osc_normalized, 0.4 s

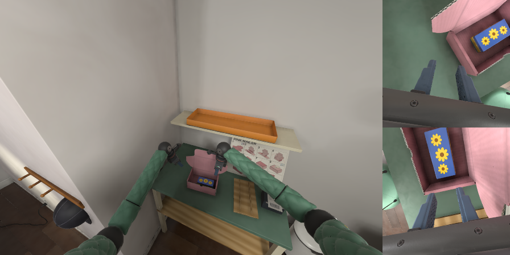R 810 -121 175, 2 12 -99, 97 -25 -1, 34. L 871 143 170, 24 -42 -88, -84 -54 3, 35. Base. Camera 156 7 909, 86 6 -51, 7 -100 0

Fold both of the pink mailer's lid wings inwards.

[-0.018, -0.219, 0.155, 0.094, -0.019, 0.002, 0.38, 0.148, -0.014, 0.068, -0.079, -0.028, -0.459, 0.37, 0.000, 0.000, 0.000]
